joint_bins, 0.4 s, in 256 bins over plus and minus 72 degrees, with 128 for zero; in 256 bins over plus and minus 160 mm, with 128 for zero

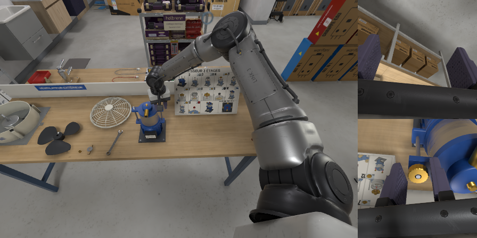R joints -63 127 25 86 -65 51 -122, 522 -488 233, 0 0 -100, 69 72 0, 34. L joints 125 30 -109 76 -60 95 9, 580 193 589, 1 -2 -100, -56 -83 1, 94. Torso joints 461. Base. Head -62 52. Camera 195 -66 803, 29 -54 -79, -88 -47 0

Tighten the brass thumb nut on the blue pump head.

129 129 126 128 130 127 114 1 128 128 128 128 128 128 128 255 129 128 128 128 128 128
